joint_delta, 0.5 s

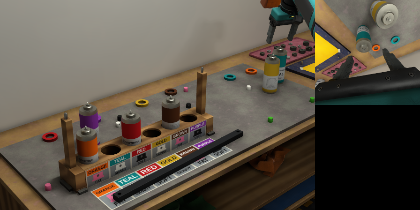R joints 56 24 56 6 83 -19, 567 -724 185, 24 -18 -96, 61 79 0, 77. Base. Camera 29 897 738, 49 -75 -44, -84 -55 -1

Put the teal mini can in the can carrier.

R507510488503495492500
